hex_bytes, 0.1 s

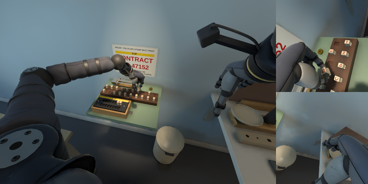R 227 224 217, 0 100 0, 52 0 85, 96, tips 15 -12 123, 21 106 124, 4 106 125, -13 107 122, -28 104 102. L 1 454 520, -1 100 0, -85 -1 -52, 3, tips 15 -33 125, 16 -59 126, 7 -44 67, -10 -41 60, -21 -41 54. Camera 1352, 0 69 73, 100 0 0

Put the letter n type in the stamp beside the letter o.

80080080080080080000080080080080080080080080080080080080080080080081A87780080480A9E7FFF800800800800800800800800800800800800800800800
